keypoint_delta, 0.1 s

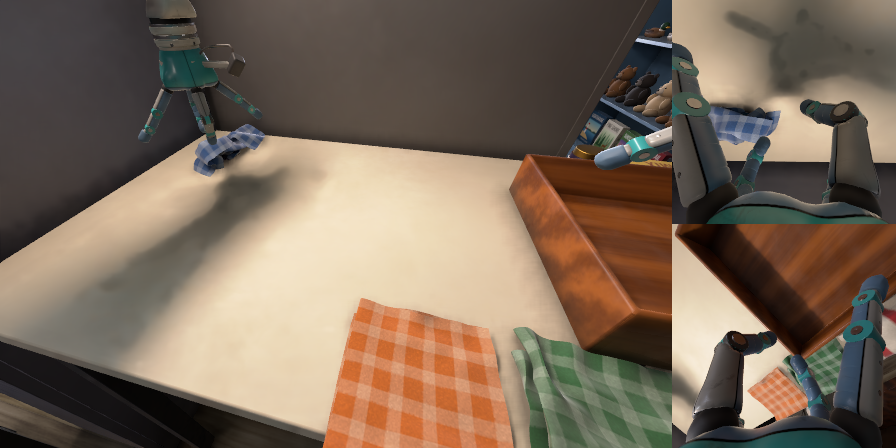R 310 108 172, 7 96 27, -25 28 -93, 26, tips 0 -20 123, 90 0 114, 0 20 123, -96 0 109. L -230 180 469, 1 100 0, 53 0 -85, 50, tips 0 31 123, 97 0 108, 0 -32 123, -95 0 110. Base. Head 14 40. Camera 280, 0 65 76, 100 0 0

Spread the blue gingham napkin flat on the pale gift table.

R500500500499501495501499504t500500500i503500497m500500500r500500500 L497503501498500504500500495t500496500i499500501m500504500r498500499 E500500
